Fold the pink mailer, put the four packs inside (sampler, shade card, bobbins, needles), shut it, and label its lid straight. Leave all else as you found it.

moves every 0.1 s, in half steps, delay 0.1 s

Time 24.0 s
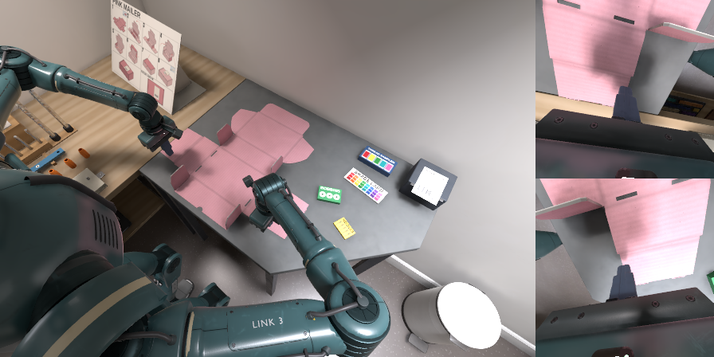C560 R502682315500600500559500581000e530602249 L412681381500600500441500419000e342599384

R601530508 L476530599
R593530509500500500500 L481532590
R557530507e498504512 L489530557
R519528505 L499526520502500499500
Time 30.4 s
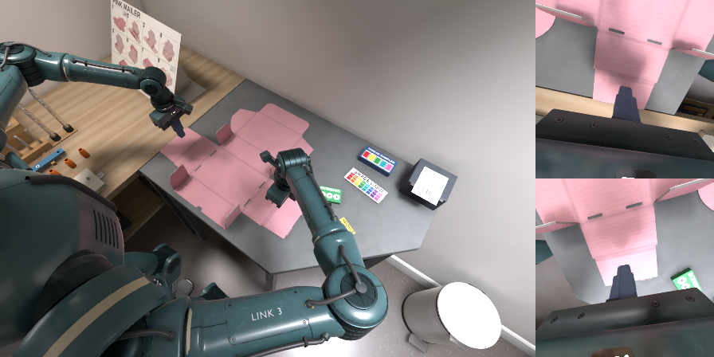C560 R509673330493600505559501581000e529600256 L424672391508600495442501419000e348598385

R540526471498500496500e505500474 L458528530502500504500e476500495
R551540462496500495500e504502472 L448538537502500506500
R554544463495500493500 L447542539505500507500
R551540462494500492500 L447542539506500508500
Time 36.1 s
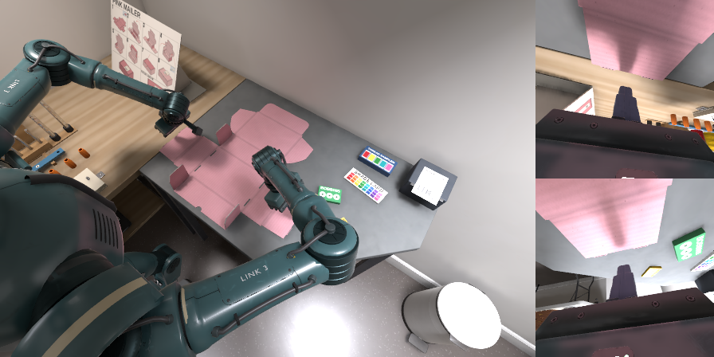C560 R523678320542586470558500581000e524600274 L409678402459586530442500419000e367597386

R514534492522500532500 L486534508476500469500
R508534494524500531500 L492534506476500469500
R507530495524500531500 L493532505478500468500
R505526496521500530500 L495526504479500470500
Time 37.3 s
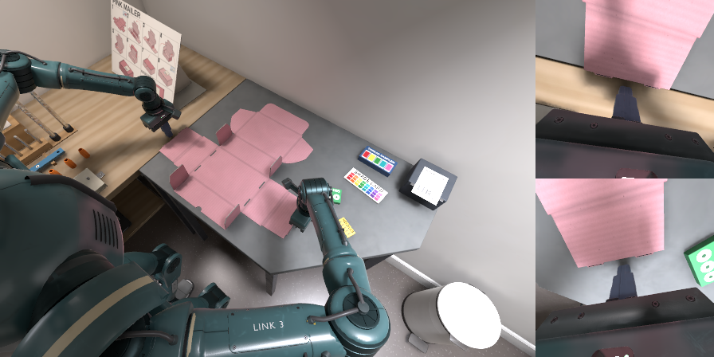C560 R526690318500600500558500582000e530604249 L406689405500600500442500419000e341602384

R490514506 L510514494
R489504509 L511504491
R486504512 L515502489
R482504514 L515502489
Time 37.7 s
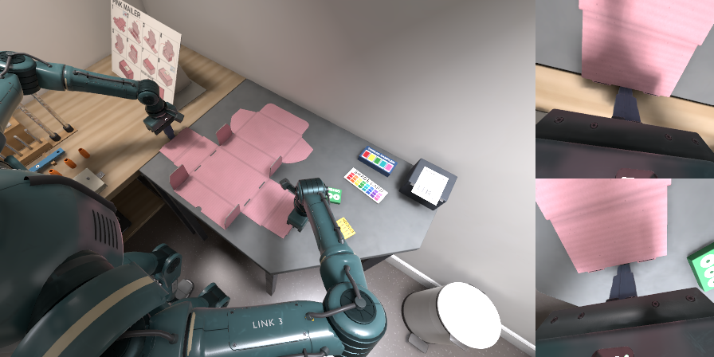C560 R524691319500600500558500581000e530605250 L408690403500600500442500419000e343603384

hold
R487504510501500502500
R485500511497498497500 L510498494502502504500
R485496511492498492500 L510494494506502510500
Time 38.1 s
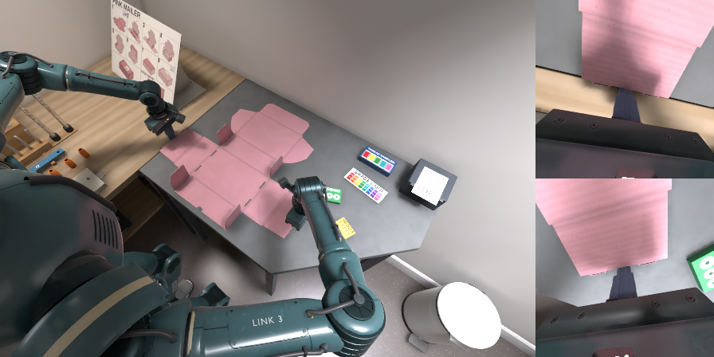C560 R524691319502600498559500581000e529605251 L408690403499600501442500418000e344603384

R485490511491498489500 L511488491510500513500
R487486510493498488500 L513486490510500513500
R485484511492498486500 L513484490510502513500
R486484512489500485500e494488537 L513484490511502515500
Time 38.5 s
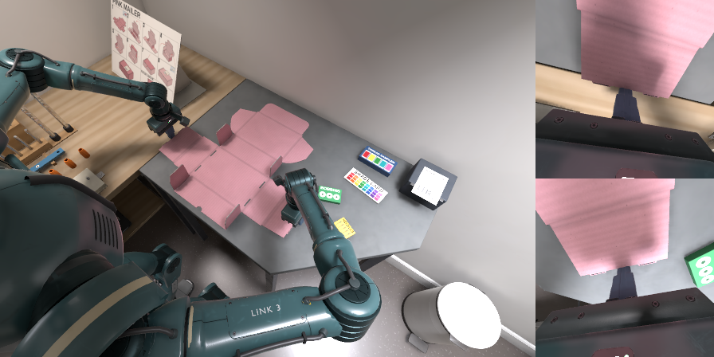C560 R524688319515598489558500581000e529604257 L408688403485598510442500418000e350601385

R486482512489500483500e491484547 L515482489513502516500
R484480513486498482500e490488543 L515482489514502518500
R484480513486498482500e487494547 L517482489514502518500
R484482513486498482500 L517482489512500519500e553490502
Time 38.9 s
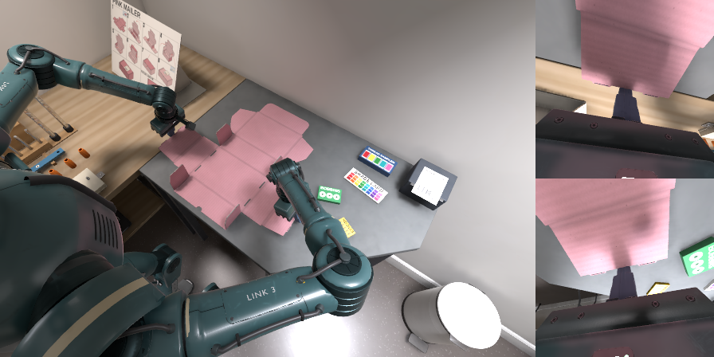C560 R523685320528594479559500581000e527602264 L408684403472594520442501418000e356600386

R484482513488498481500 L516482487512500519500e552492500
R482484514489498485500 L516486487511502515500e545496499
R486492512494498492500 L515494489506502508500e530500499
Le513500499
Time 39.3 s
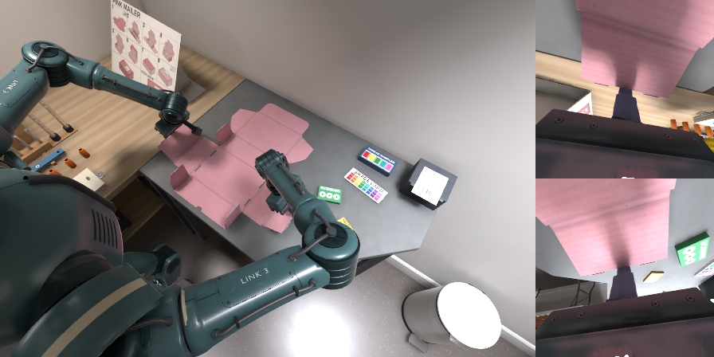C560 R522681321542586470558500581000e524600274 L410680402458586530442501418000e367598386

hold
hold
R485494511500500500500 L513496490500502500500
R482486514497500497500 L518486486502502504500
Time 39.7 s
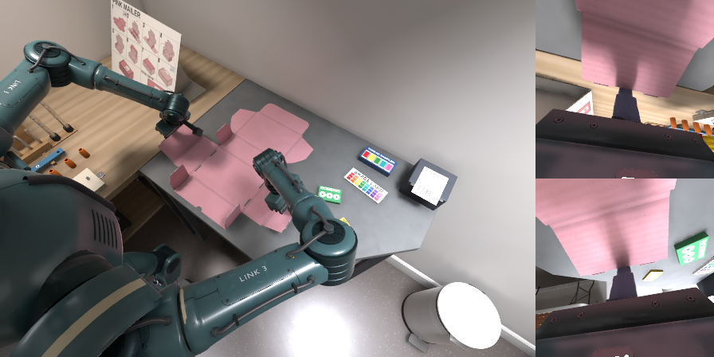C560 R522680321543585469559500581000e523600275 L410679401457585531442501418000e367598386

R480484515505498507500 L520484485495502493500
R480486515515498520500 L518488486485500480500
R482490514520500528500 L516490487480500472500
R481492512523500534500 L515492489476500469500
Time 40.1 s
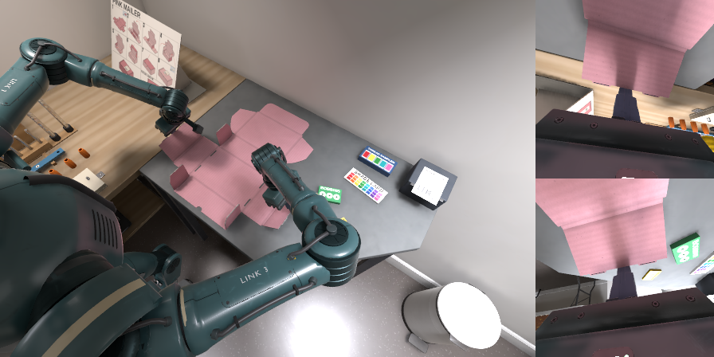C560 R519676323535590475559500581000e525598271 L413676399466590525442501419000e363596387

R483494511525498535500 L515494489475500467500
R483496511525498533500 L515496489475502467500
R483498511524500531500 L515498489476502469500
R482498514522500532500 L515498489476500469500
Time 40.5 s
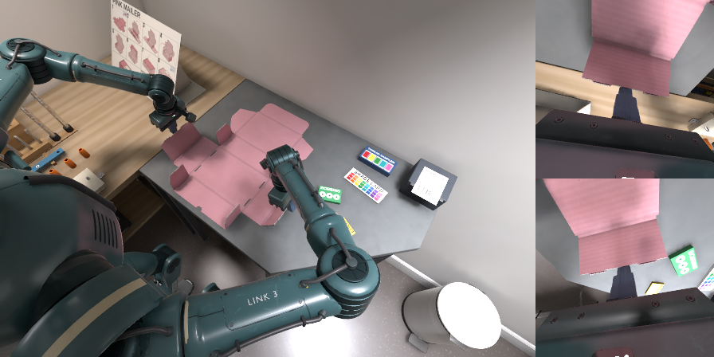C560 R517675325516598489558500581000e528598263 L415675398485598511442500419000e354596386

R475496519522500532500 L524496484478500468500e461500494
R471492523523500529500 L530492479479500470500e474504495
R467490525515500520500 L533490475488500481500e493504499
R470492521 L530492479
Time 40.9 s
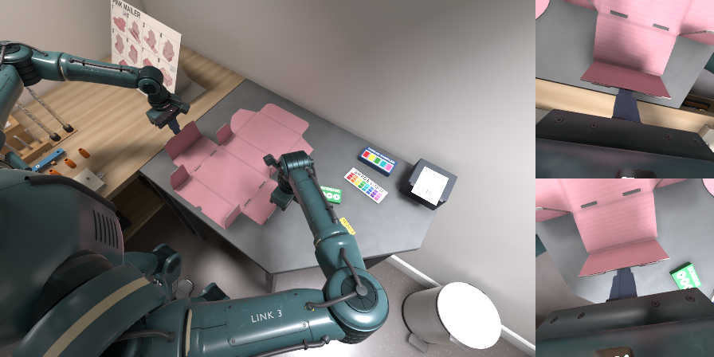C560 R510674329493600505558500581000e530601254 L421673393507600495442500419000e346597385

R480496515 L520496485499500498500
L509498496
hold
hold
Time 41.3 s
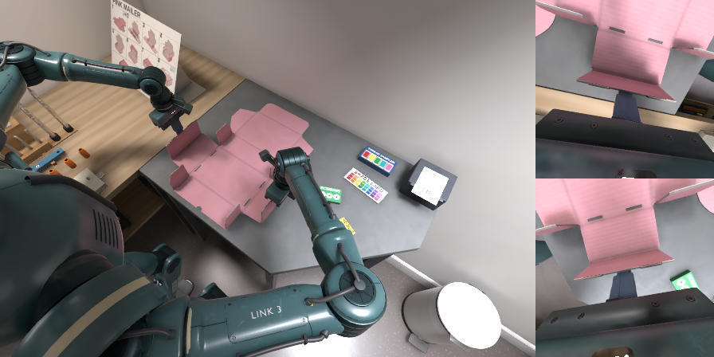C560 R508673331493600505558500581000e529601256 L424672392508600495442500419000e348597385

R520512485499500498500 L478514515501500502500
R542526470498500496500 L458528530502500504500
R551540462496500495500e504504472 L446538537504500505500
R554544463495500493500e503504475 L446542537505500507500
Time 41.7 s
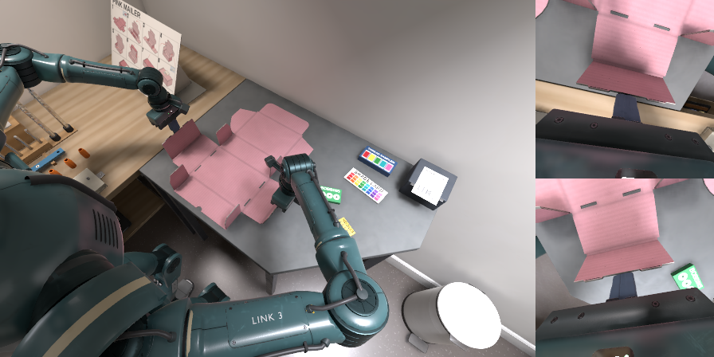C560 R515678326495600503558500581000e530602252 L417677397505600497442500419000e344599385

R552538463494500492500e502502480 L446540537506500508500
R548526465495500493500 L452528535506500508500
R535490475 L463490526
R520452485499500498500 L480450515
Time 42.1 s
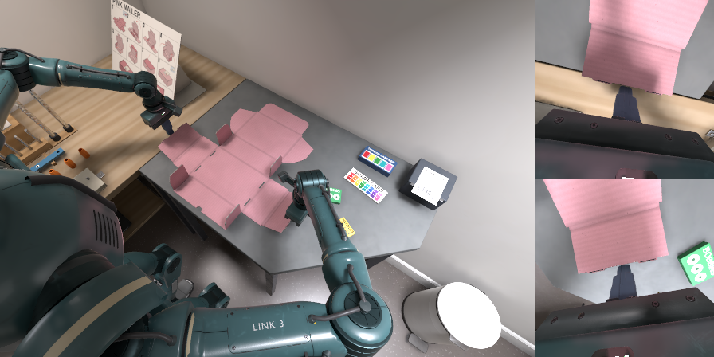C560 R524683319499600500558500581000e530602249 L408683403500600500442500419000e341600384

R496420502 L504418498e484464498
R481412512e502482499 L516412487e498462501
R485442511e501476508 L515442489
R495480504e500484506 L507480495
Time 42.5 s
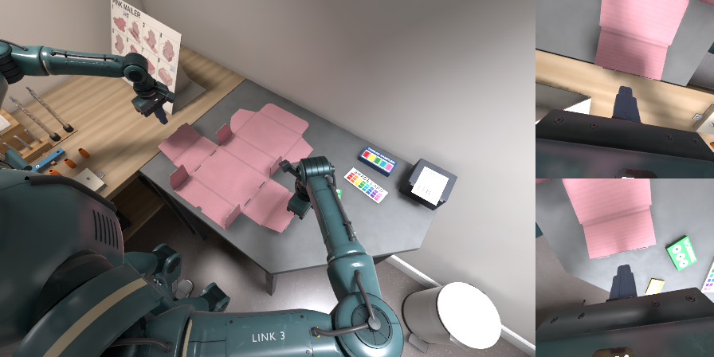C560 R523667320500600501558500581000e531598246 L408667403501600500442501419000e338594383

hold
hold
hold
hold
R494496526500522500500 L524496484500476500510
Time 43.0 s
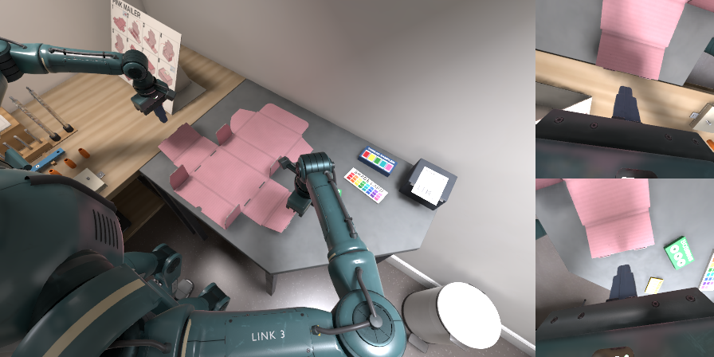C560 R523666320500600500558500581000e531596246 L409666402500600500442500419000e338593383

R490492554500546500500 L545490466500454500517
R488492565500556500500 L557488459500444500500
R490492565500556500500 L556490462500444500519
R490492565500556500500 L555490460500444500500
